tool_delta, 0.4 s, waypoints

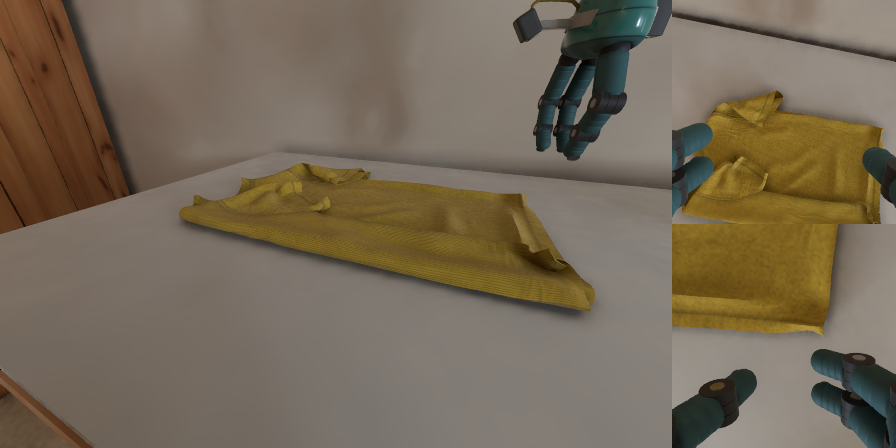R 272 51 332, -1 100 -1, 27 1 96, 34, tips 0 -26 146, 12 25 147, -12 25 147. L 17 -188 382, 16 89 42, 96 -4 -29, 94, tips 0 59 146, 12 -52 147, -12 -53 147. Base. Head 24 26. Camera 947, 0 44 90, 100 0 0

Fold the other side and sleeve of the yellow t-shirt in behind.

R502504506500500502499t500500500i500500500m500500500 L500492526503494485471t500487500i500519500m500519500
